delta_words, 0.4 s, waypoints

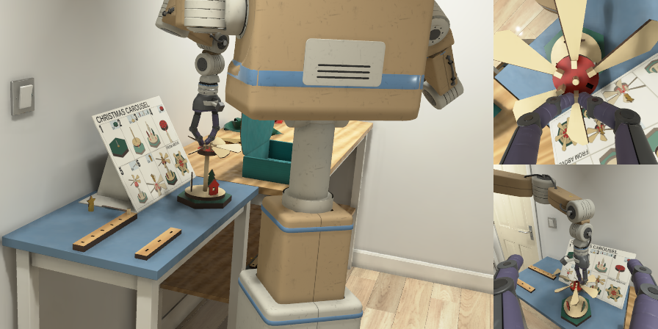R 175 215 2006, -98 7 -19, -18 2 98, 126, tips 0 -74 146, 0 74 147. L -95 483 1984, -2 100 3, -81 1 -58, 1, tips 0 10 145, 0 -7 146. Base. Camera 1467, 2 27 96, 100 -7 0

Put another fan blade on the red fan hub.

R tipaway 0 L right 7 away 3 cw 18 close 1t500489495i500516492 B500500500
